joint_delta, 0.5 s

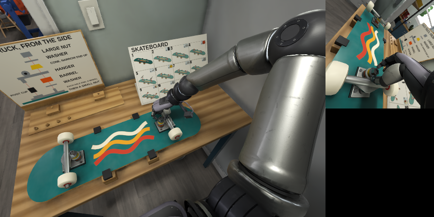R joints 147 34 0 115 22 -25 -105, 441 -173 123, 0 0 -100, 44 90 0, 15, tips 12 20 104, 13 59 105, 5 36 62, -8 34 55. Torso joints 790. Base. Head -25 52. Camera 120 -34 636, 56 -26 -79, -42 -91 0

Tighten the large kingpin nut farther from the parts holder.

R499501501501502503502493t500504500i500495500m500500499 B500500500
